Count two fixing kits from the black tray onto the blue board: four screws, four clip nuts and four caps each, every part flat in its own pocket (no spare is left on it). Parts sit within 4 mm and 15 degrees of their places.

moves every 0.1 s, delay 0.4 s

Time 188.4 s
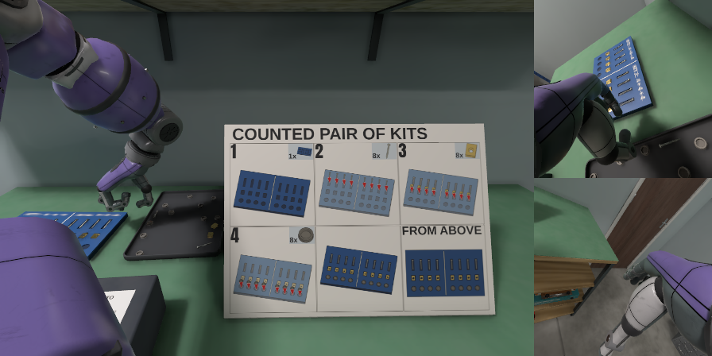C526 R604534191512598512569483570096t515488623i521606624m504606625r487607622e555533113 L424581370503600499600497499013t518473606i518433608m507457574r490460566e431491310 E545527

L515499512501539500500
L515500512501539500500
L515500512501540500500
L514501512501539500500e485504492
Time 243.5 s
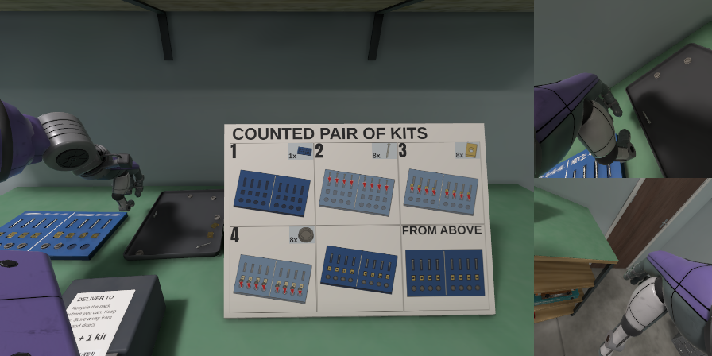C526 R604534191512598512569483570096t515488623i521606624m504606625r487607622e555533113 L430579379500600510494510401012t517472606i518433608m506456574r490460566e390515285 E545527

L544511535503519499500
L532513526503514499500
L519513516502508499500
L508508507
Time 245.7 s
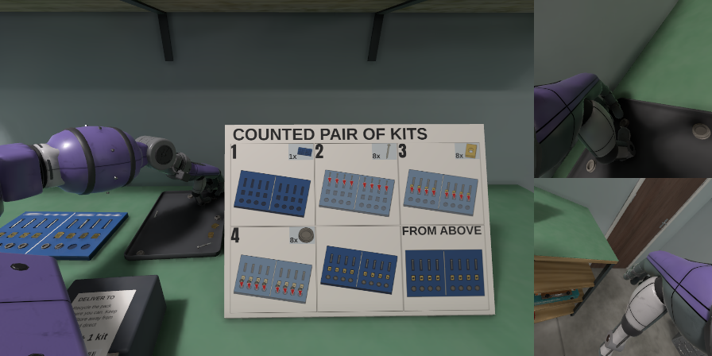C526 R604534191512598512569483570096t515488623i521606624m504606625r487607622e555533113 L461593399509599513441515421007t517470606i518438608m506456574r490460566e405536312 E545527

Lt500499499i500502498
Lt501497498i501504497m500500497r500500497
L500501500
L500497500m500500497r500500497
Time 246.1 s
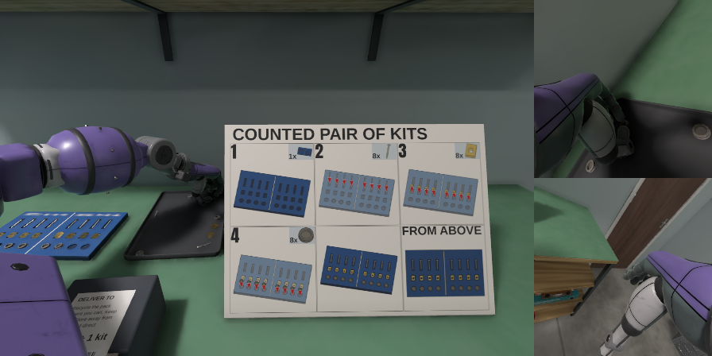C526 R604534191512598512569483570096t515488623i521606624m504606625r487607622e555533113 L461593399509599513441516421003t517468606i519443609m506456574r490460566e405536312 E545527

L501492500m500500497r500500497
L501486500m500500497r500500497
L500483500
L500488500m500500497r500499498
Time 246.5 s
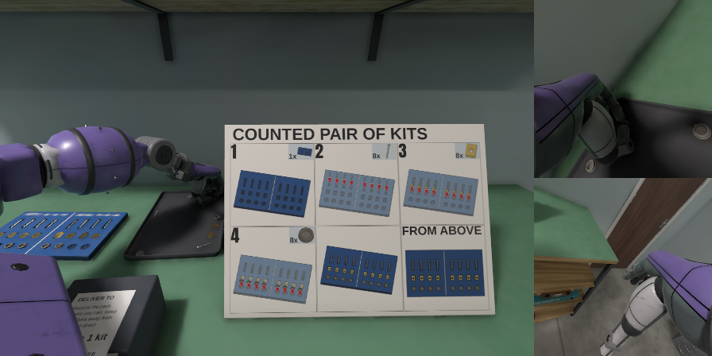C526 R604534191512598512569483570096t515488623i521606624m504606625r487607622e555533113 L461593399509599512441515421002t518467606i519442608m506456571r490460563e405536311 E545527

hold
hold
Lm500500498r500499498
L498499499500499500500
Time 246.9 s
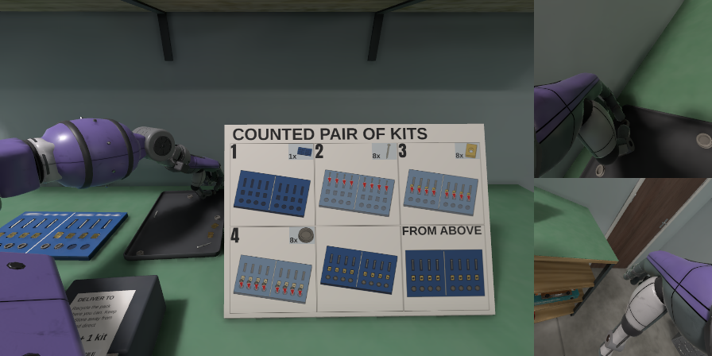C526 R604534191512598512569483570096t515488623i521606624m504606625r487607622e555533113 L461587399509599513441516421002t518467606i519442608m506456568r490460560e405535311 E545527

L494493495500496500500
L486487489500491500500
L474485478500483500500
L463486469500476500500e475466463
L459489464500473500500e478468461
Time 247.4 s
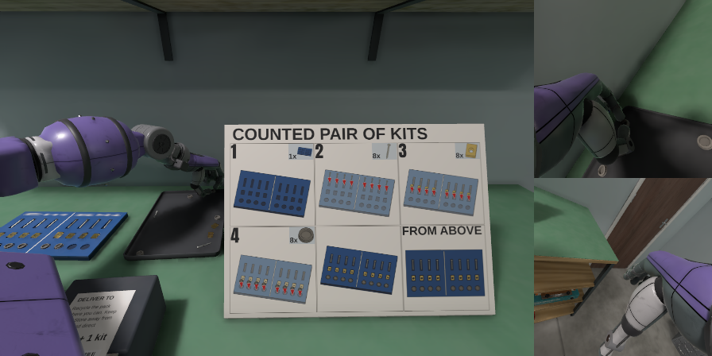C526 R604534191512598512569483570096t515488623i521606624m504606625r487607622e555533113 L459585398509599513445516418002t518467606i519442608m506456565r490458557e403534310 E545527

L458493464500472499500e481473460
L456496463499471499500e484479461
L456498463499471500500
L457500464499471500500
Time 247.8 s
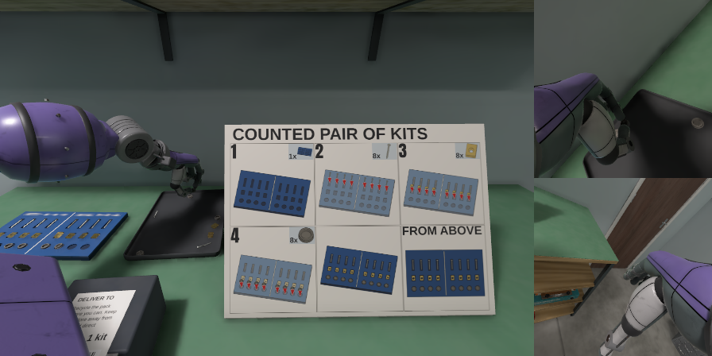C526 R604534191512598512569483570096t515488623i521606624m504606625r487607622e555533113 L443580385503599516476516404002t518467606i519442608m506456565r490458557e394521296 E545527

L457501464499471500500
L456502465499471500500
L455505464499470500500e495495474
L457508465499471500500e495498477
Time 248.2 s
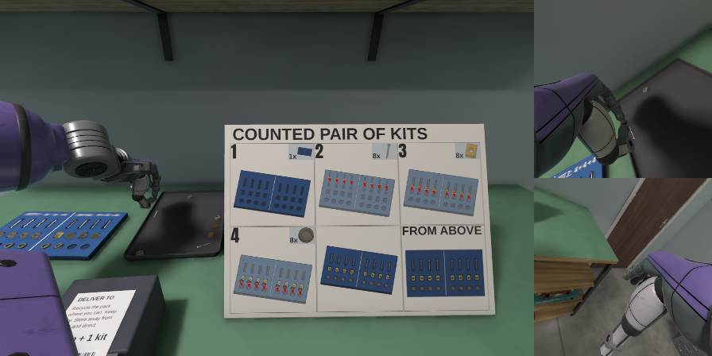C526 R604534191512598512569483570096t515488623i521606624m504606625r487607622e555533113 L426579371498599516513516402002t518467606i519442608m506456564r490458557e388513280 E545527

L460511467499473500500e497498482
L469514475499480501500e498500490
L482514485499488501500
L492509494499494500500
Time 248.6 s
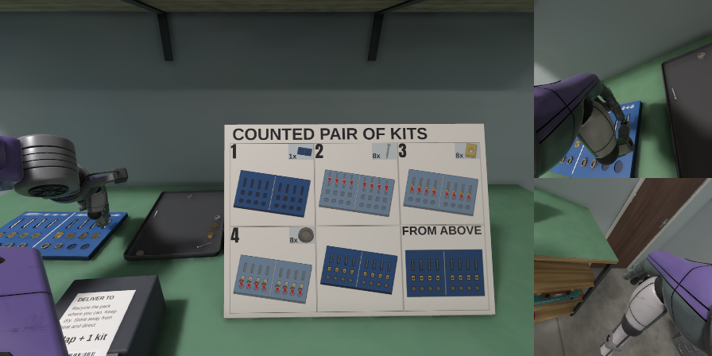C526 R604534191512598512569483570096t515488623i521606624m504606625r487607622e555533113 L405581354492599514557516419002t518467606i519442608m506456564r490458557e386511268 E545527

hold
hold
hold
L498507500499500501500
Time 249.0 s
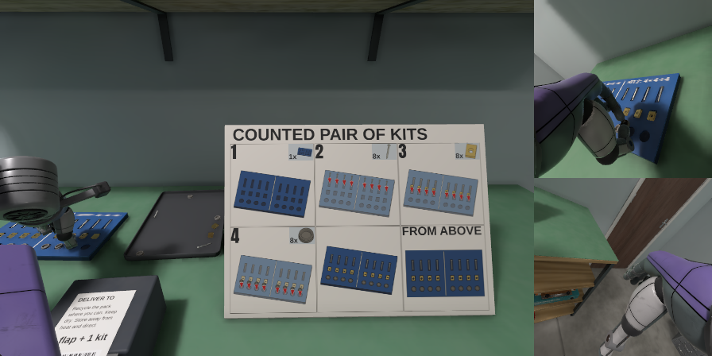C526 R604534191512598512569483570096t515488623i521606624m504606625r487607622e555533113 L398586348490599512569516429002t518466606i519442608m506456564r490458557e385511265 E545527

L497512500
L498512500
L500508500
L501504500
hold
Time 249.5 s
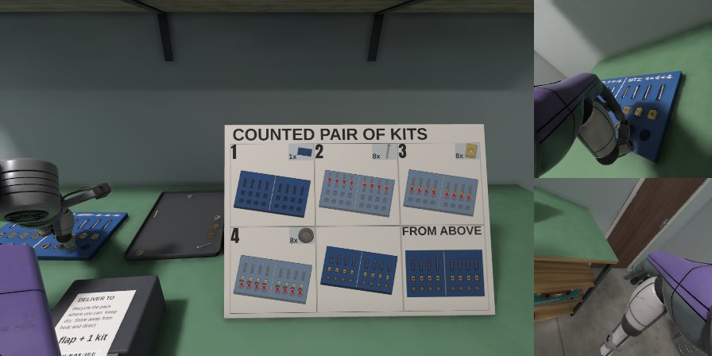C526 R604534191512598512569483570096t515488623i521606624m504606625r487607622e555533113 L398589348488599511569516429002t518466606i519442608m506456564r490458557e385512266 E545527

hold
Lt499499499i500502499
Lt499500500i500501500
Lt500501500i500499500
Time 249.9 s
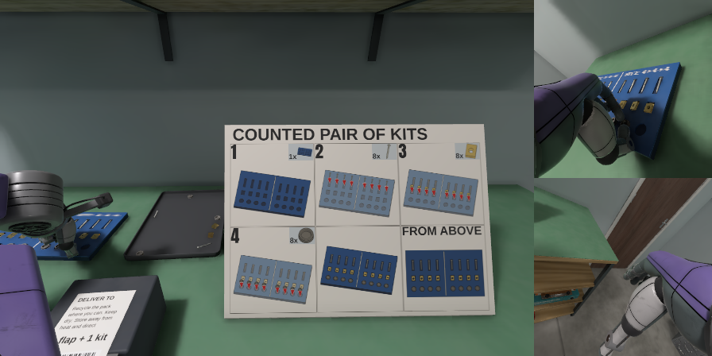C526 R604534191512598512569483570096t515488623i521606624m504606625r487607622e555533113 L398591348489599511569516429002t518466606i519442608m506456564r490458557e385512267 E545527

L500499500t501502500i500498500
L500495500t501503500i500497500
L500491501t500506500i499492500m500501504r500501504
L505487506500498500500t499504500m500500506r500501505
L511485513500495499500m500500506r500501506
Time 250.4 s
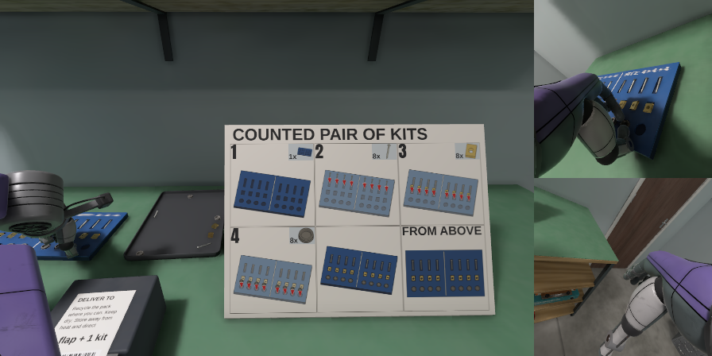C526 R604534191512598512569483570096t515488623i521606624m504606625r487607622e555533113 L398591348489599511569516429004t518467606i519441608m506456564r490458557e385512267 E545527

L522486525499490498500m500500505r500501505
L532487535498486498500m500500504
L537491540498485498500
L538494541498484498500r500500501
